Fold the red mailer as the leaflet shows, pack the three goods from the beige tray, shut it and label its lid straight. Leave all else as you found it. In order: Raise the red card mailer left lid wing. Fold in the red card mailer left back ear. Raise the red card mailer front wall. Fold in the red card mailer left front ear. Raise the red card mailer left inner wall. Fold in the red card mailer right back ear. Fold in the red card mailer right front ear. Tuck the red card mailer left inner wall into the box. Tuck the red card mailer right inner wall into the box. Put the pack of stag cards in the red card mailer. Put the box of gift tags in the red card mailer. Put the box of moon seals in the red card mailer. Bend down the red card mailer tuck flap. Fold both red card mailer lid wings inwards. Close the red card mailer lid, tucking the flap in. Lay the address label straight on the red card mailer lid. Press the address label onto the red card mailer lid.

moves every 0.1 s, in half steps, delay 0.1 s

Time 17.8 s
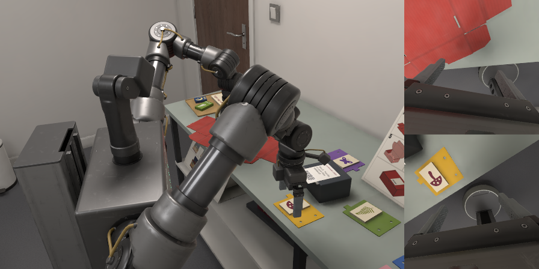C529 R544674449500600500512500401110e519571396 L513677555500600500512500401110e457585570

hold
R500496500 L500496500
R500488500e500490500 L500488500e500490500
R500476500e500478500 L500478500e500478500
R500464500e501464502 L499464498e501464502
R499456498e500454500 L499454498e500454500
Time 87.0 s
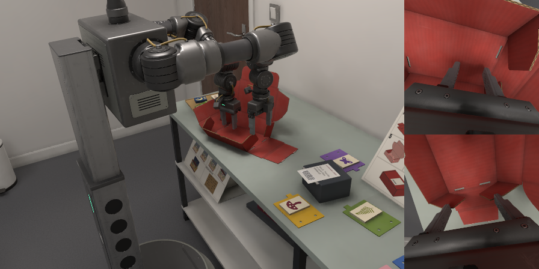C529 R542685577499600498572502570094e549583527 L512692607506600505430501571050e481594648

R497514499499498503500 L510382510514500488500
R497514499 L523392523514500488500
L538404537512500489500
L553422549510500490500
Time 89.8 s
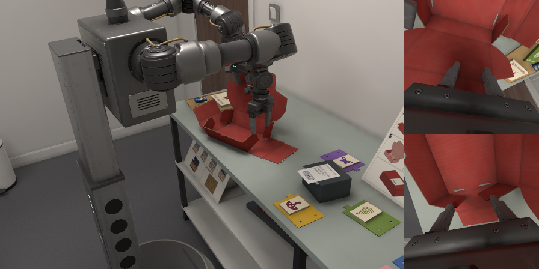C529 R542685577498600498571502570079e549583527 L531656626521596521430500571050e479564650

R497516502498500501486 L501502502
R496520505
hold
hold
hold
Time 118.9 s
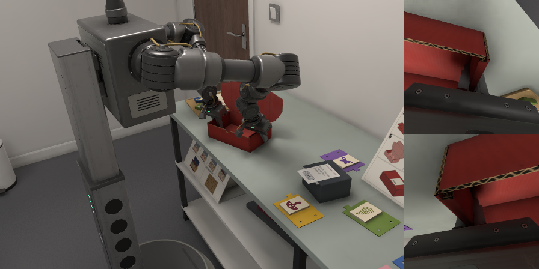C529 R546701584533588535428500569009e551603516 L501701616520596521427500569009e477602652

hold
hold
L500502500
R500502500500500500515 L500502500500500500540
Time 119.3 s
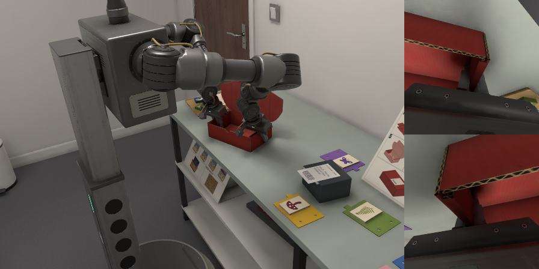C529 R547701584533588534428500569009e551603516 L501701616520596521427500568009e477602652

L500502500500500500540
L500502500500500500540
L500502500500500500540
L501500502500500500540
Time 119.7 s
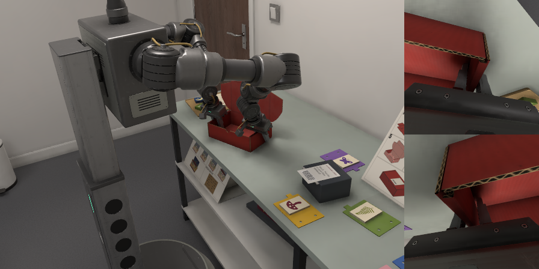C529 R547701584533588534428500569024e551603516 L501701616520596521427500568025e477602652

L501500502500500500540
L501500502500500500540
L500502500500500500540
L500502500500500500528
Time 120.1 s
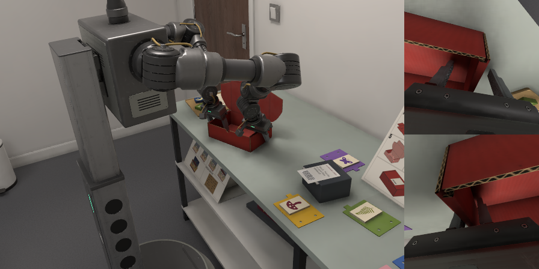C529 R547701584533588534428500569024e551603516 L501701616520596521427500568082e477602652

hold
hold
hold
R497496499 L500492500500502500500
R488470489495500503500 L498460497
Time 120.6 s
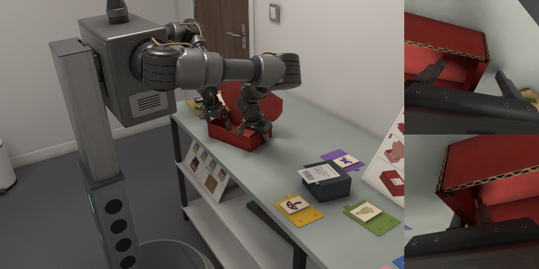C529 R547701584533588534428500569024e551603516 L501701616520596521427500568110e477602652

R476440480486500512500 L492424496500498500500e518426495
R471412471482500520500 L483402497498492501500e519398499
R472406466480506524500 L472404505495482503500e503408515
R488424465485524525500 L453432520487466506500e472446544
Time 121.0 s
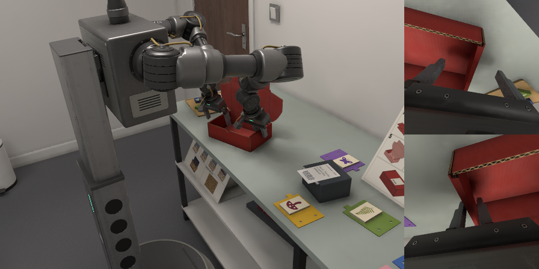C529 R543692581527592529427500569024e553595516 L500690616520596521426501568110e479591652

R504446471490542524500 L439460535481452508500e448474569
R515468475494556523500 L428480544476444511500
R520476479496560522500 L428482547476442511500
R519482478497560521500 L432484549476442511500
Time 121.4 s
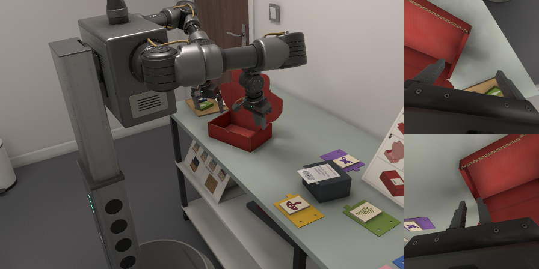C529 R543680575517597517445495583024e554586514 L490680621511598515411503546110e471583662

R521482478499560520500 L443486558480442509500
R520482476499558520500 L473492581484448509500
R520482479499558520500 L507498602489454505500
R521482481499558520500e507492478 L541504617495464503500
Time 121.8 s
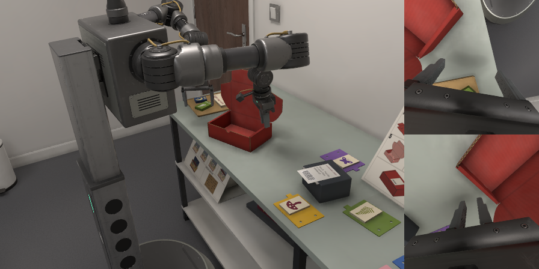C529 R546677571510599511481491598024e556585510 L479677632501600504401501510110e453582677

R521484481499558520500 L560506619499472503500
R521482481499558520500 L568508621503478501500
R520484479499558520500e506488474 L568508618504480499500e504496499
R520482479499560520500e506484474 L568510621504480499500
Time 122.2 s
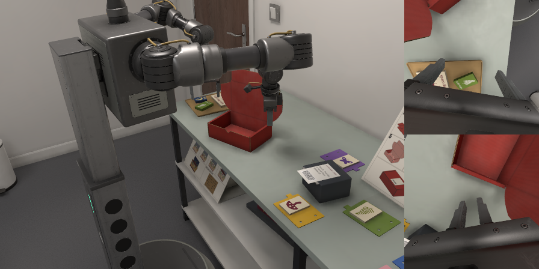C529 R550674568500600509520491598024e557585505 L488678654499600501401499490110e444582682

R521480481499560520500e507486471 L570510620504480499500
R519482482499558520500e506496469 L570510620504480499500
R519484485501554519500 L570512617504480499500
R512488489501536512500 L564524609504480499500
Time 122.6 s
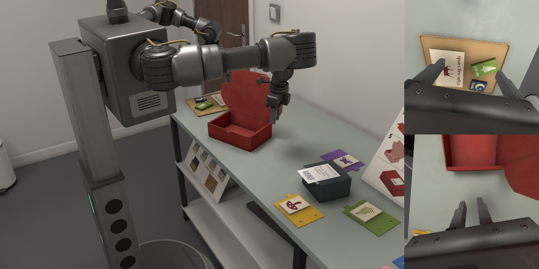C529 R554670564491599510556497583024e558582500 L501680676499600503403499477110e449582680

L554544594504484499500
L535570558504490499500
L516582528
L505562504
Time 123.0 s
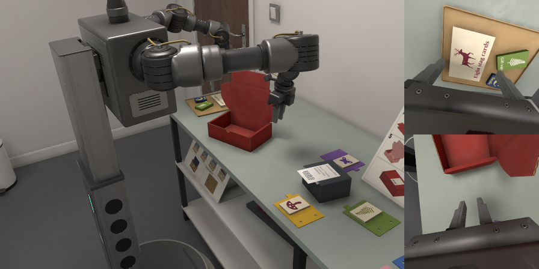C529 R556669563488599512569500573024e558583497 L511687694498600504406500466110e460590672

hold
R499500498 L503504498
hold
hold
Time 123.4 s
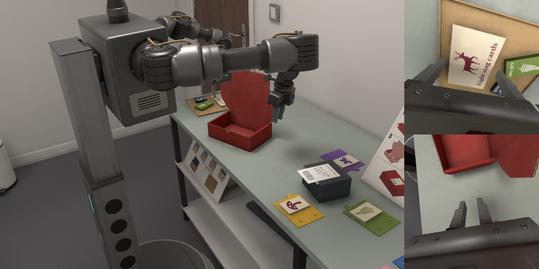C529 R555669563488599512568500573024e558583497 L512695695498600505406500466110e463596669

L500500500
hold
hold
R498498497 L499496498
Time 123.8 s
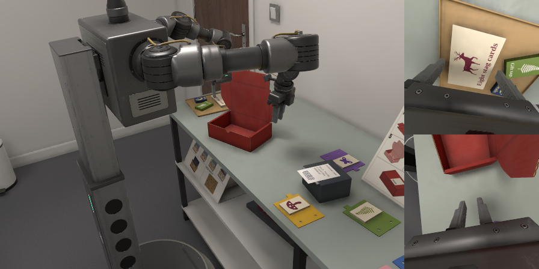C529 R555669563488599512568500573024e558583497 L512695695498600505406500466110e463596669

hold
L499498498
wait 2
L500502500
L499518503
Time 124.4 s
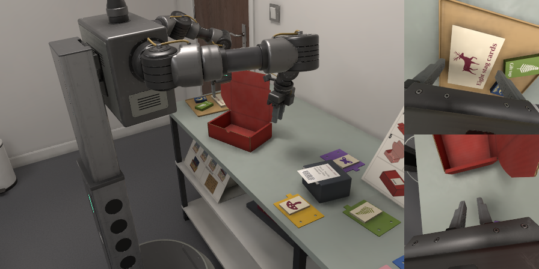C529 R555669563488599512568500573024e559583497 L511694694498600505406500466110e463596669

L499536503
L499546503
L501540502
L500524500
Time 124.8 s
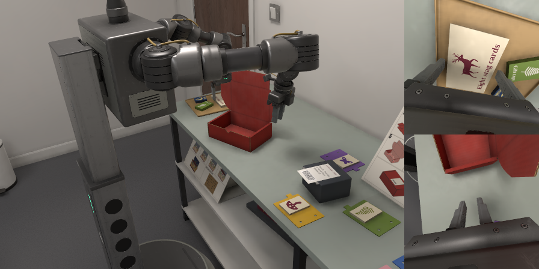C529 R555669563488599512568500573024e559583497 L511700695498600505406500466110e464600667

hold
L500500500
hold
hold
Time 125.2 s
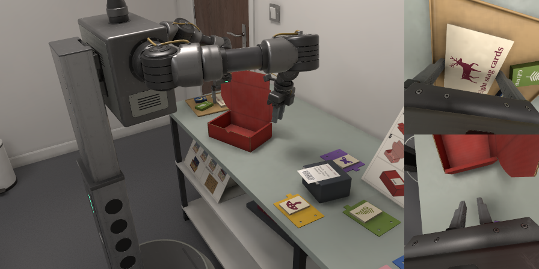C529 R555669563488599512568500573024e559583497 L511703695498600505406500466110e465603665

hold
L500500500500500500497
hold
hold
L499500498500500500497
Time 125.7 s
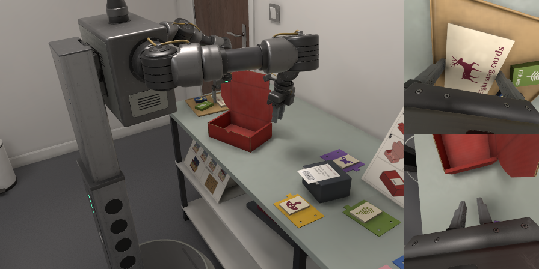C529 R555669563488599512568500573024e559583497 L511703695498600505406500466107e465603665

hold
L500500500500500500497
L500500500
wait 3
L502452496
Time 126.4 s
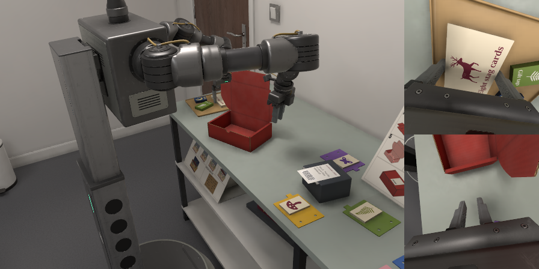C529 R555669563488599512568500573024e559583497 L511703695498600505406500466104e465603665

L503404491
L492376474500494500500
L469390451502488499500e434408560
L442426426502482496500e416434565
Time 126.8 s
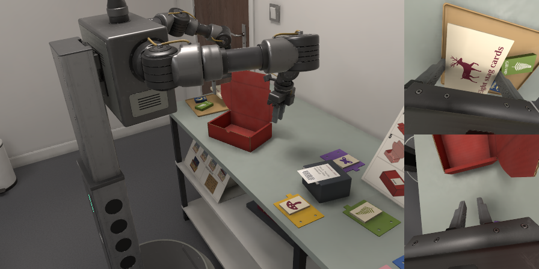C529 R555669563488599512568500573024e559583497 L511687692498600505407500464104e461592671

L422460410503476493500
L411486401501474494500
R500500500 L408494401502472496500
L410494400502472496500e451500524
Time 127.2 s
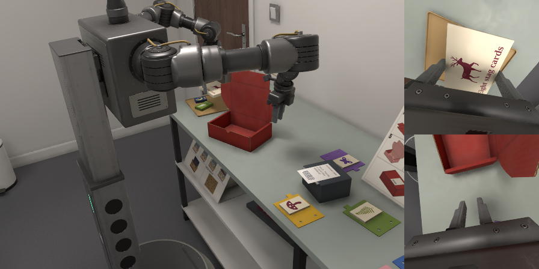C529 R555669563488599512568500573024e559583496 L497680676501600508413505451104e445584682

L410496397504472495500e465496516
L410496397503472493500e484484509
L413496394501472494500e505488497
L436496389502474496500e550486478
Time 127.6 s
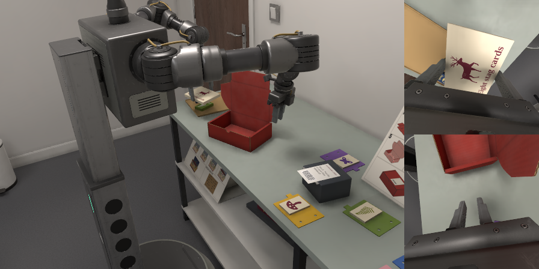C529 R555669563488599512568500573024e559583496 L481679657504599511423510437104e438583685

L469498381501478497500e592486454
L522500383502484499500e624490430
L565502393e625496417
L593502402e618500410
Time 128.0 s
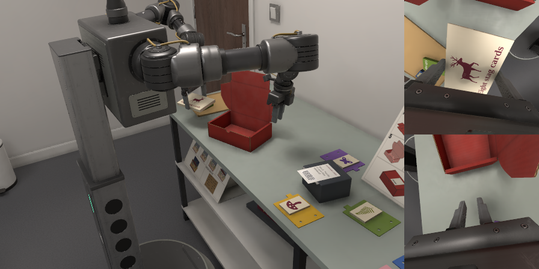C529 R555669563488599512568500573024e559583496 L478678637504599513432512427104e451581678

L598502406e609486401
L599500411e596482400
L599500411e585486401
L600502410e573502404
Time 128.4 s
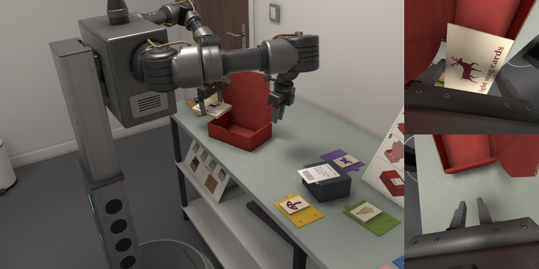C529 R555669563488599512568500573024e559583496 L496679620504599513433512427104e473579661

L600502410e567506399
L600504412
L595500416
L563500443
